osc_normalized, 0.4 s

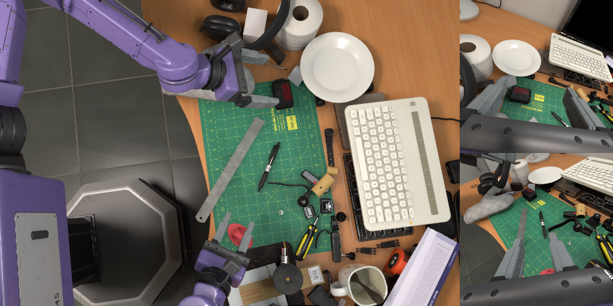R 469 26 147, 45 73 -52, 85 -53 0, 42. L 572 319 190, 83 -5 -55, 3 -99 15, 94. Camera 458 50 1015, 2 15 -99, 99 -14 0

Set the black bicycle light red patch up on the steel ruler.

[0.000, 0.000, 0.000, 0.000, 0.000, 0.000, 0.10, 0.159, 0.065, -0.422, 0.166, 0.058, -0.036, -1.00]
